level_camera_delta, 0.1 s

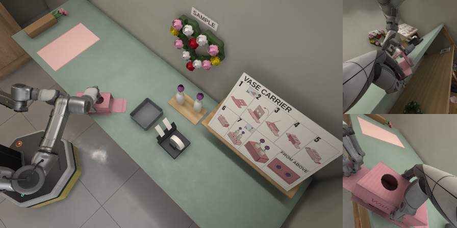R -408 1085 552, 0 100 6, 2 -6 100, 89, tips 10 -2 134, 25 104 136, 7 102 135, -11 46 60. L -566 1120 549, 57 82 -1, -82 57 2, 8, tips 17 -40 133, 25 -63 135, 7 -65 135, -11 -61 131. Base. Camera 1930, 0 91 40, 100 0 0

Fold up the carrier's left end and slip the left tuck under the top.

R500501500500500500485t498519501i500490501m499491500r500499501 L502500500500500516492t500487496i499510497m500505498r500502500 B500500500
